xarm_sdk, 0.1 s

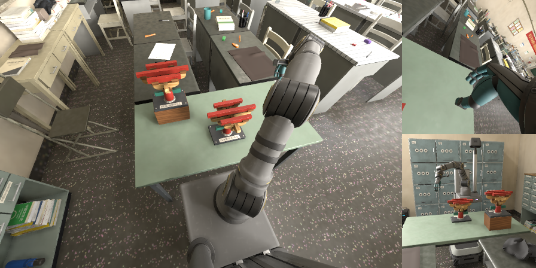R 489 -362 332, 0 0 -100, 89 -46 0, 46, tips 13 10 104, 18 68 105, 4 68 105. Base. Head -15 57. Camera 7 140 763, 53 -14 -84, -26 -97 0
arm.set_servo_cartesian([488.5, -361.9, 332.2, -179.8, 0.1, 62.5])
arm.set_gripper_position(483)
arm.move_thumb(12.8, 10.0, 104.2)
arm.move_index(18.0, 68.4, 105.4)
arm.move_middle(3.8, 68.5, 105.2)
base.move(0.0, 0.0, 0.0)
head.move(-15.1, 56.9)

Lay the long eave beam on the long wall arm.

finish()
